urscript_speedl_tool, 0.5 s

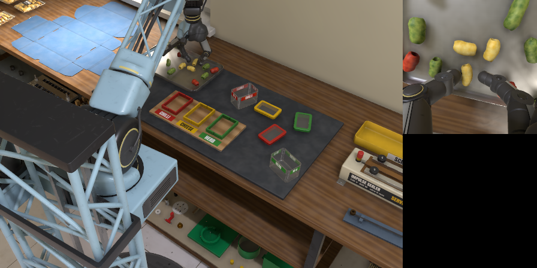R -33 1080 1525, 2 100 -1, -91 2 41, 27, tips 0 -27 176, 30 124 157, 0 24 177, -30 124 157. Base. Camera 1119, 0 70 71, 100 0 0

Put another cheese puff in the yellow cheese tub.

speedl(in_tool([0.000, 0.000, 0.000, 0.00, 0.00, 0.00]), a=5)
rq_move(222)
set_thumb([0.000, 0.010, 0.000])
set_index([0.000, 0.000, 0.000])
set_middle([0.000, -0.008, 0.001])
set_ring([0.000, 0.000, 0.000])
set_base([0.000, 0.000, 0.000])
